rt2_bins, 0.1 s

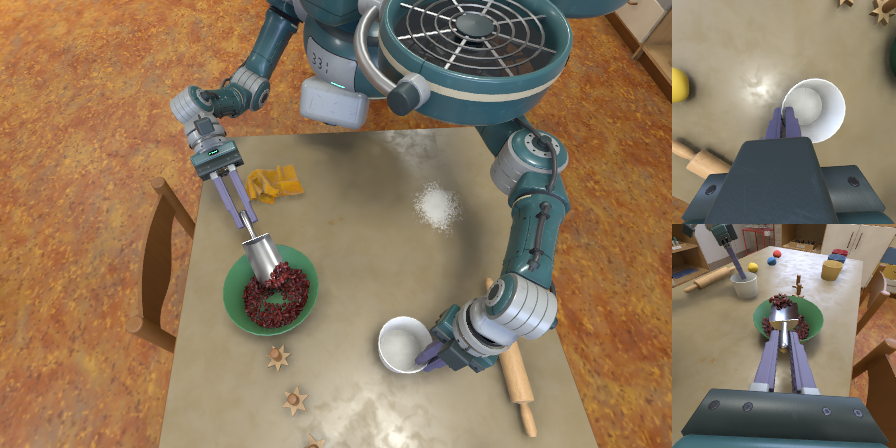R 444 77 698, 30 85 -43, 93 -36 -6, 14. L 411 461 638, 26 -13 -96, 0 -99 13, 4. Camera 580 422 1249, -37 -34 -86, -67 74 0

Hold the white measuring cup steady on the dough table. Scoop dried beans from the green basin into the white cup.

0 128 128 128 128 128 128 255 128 128 128 128 128 128 255
